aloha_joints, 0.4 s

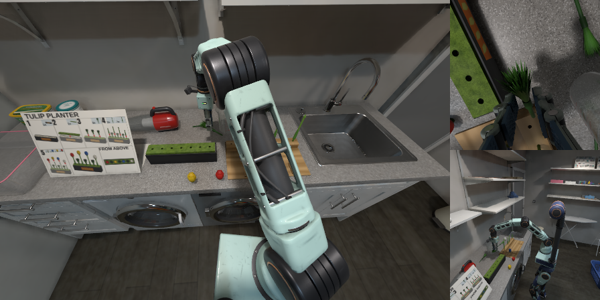R joints -35 43 -15 71 10 67 110, 570 267 150, 0 -2 -100, 100 2 0, 24. Torso joints 430. Base. Camera -3 142 651, 64 6 -77, 9 -100 0
[-0.614, 0.752, -0.254, 1.239, 0.170, 1.174, 1.913, 0.17, 0.430, 0.000, 0.000, 0.000]

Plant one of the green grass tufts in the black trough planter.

[-0.551, 0.593, -0.184, 1.431, 0.371, 1.026, 1.929, 0.07, 0.430, 0.000, 0.000, 0.000]
